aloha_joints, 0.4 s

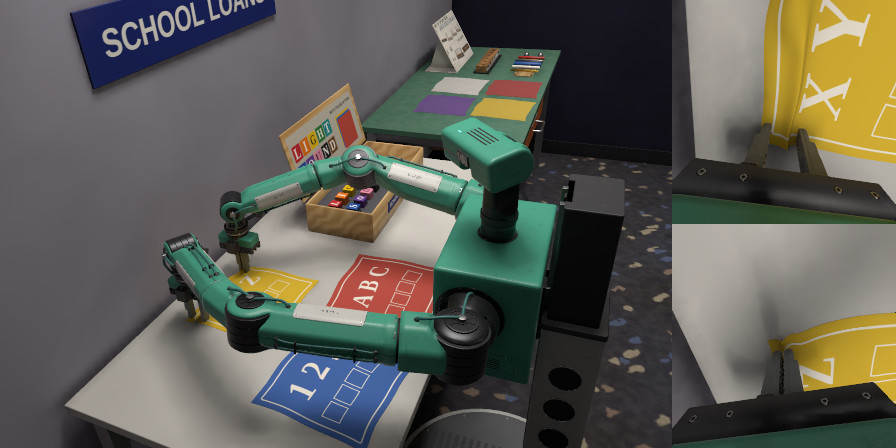R joints 103 4 -125 45 -56 77 -56, 780 -79 14, 0 0 -100, -100 2 0, 3. L joints 93 15 -97 49 96 -87 -57, 784 147 14, 0 0 -100, -100 1 0, 33. Torso joints 461. Base. Camera -70 1022 961, 37 -77 -52, -91 -40 -7
[1.628, 0.267, -1.696, 0.864, 1.682, -1.517, -0.990, 0.30, 1.797, 0.073, -2.182, 0.791, -0.982, 1.336, -0.979, 0.02, 0.461, 0.000, 0.000, 0.000]

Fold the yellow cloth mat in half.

[1.625, 0.263, -1.697, 0.857, 1.680, -1.518, -0.992, 0.25, 1.794, 0.071, -2.183, 0.787, -0.981, 1.337, -0.981, 0.04, 0.461, 0.000, 0.000, 0.000]
